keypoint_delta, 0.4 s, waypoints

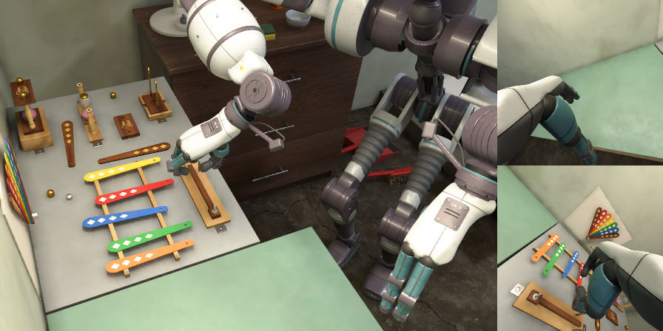R -85 801 830, -23 95 21, -91 -13 -40, 12, tips 24 36 134, 26 81 135, 8 54 92. L 292 670 472, 0 100 0, 61 0 80, 119, tips 22 14 152, 30 -130 154, 6 -130 154. Base. Camera 920, 3 68 73, 100 -5 0

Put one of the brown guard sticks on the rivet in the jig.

R354493582528506483518509481t500500500i500500500m500500500 L499500500501500500501500500 B500500500
